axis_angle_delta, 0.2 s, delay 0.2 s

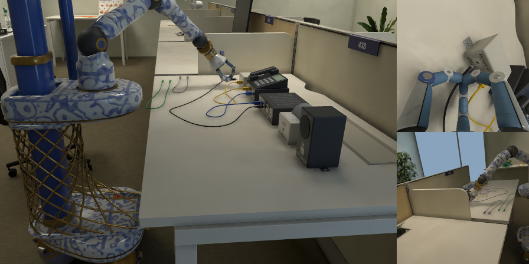R 654 346 785, 63 -2 -78, 36 -88 31, 1, tips 0 -9 133, 5 3 130, -8 6 134. Base. Camera 334 -1367 1195, 8 92 -37, 100 -9 0

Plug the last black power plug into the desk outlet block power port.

position: 0.9 -0.2 0.1; rotation: -0.13 0.25 -0.96 2.0; gripper: 0.0; thumb: 0.0 0.8 -0.6; index: -0.6 -0.4 -0.4; middle: 1.1 -0.8 -0.9
base: 0.0 0.0 0.0
